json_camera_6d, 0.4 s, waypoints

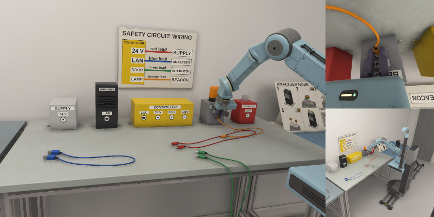R 280 37 1311, -16 79 60, -96 0 -27, 11. Base. Camera 1230, 6 -97 -25
{"arm": {"position": [0.280, 0.037, 1.311], "rotation": [0.214, 0.618, -0.756, -0.963, 0.004, -0.269], "gripper": 0.011}, "base": [0.000, 0.000, 0.000]}

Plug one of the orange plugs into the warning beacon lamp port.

{"arm": {"position": [0.279, 0.037, 1.310], "rotation": [0.210, 0.619, -0.756, -0.965, 0.009, -0.261], "gripper": 0.026}, "base": [0.000, 0.000, 0.000]}
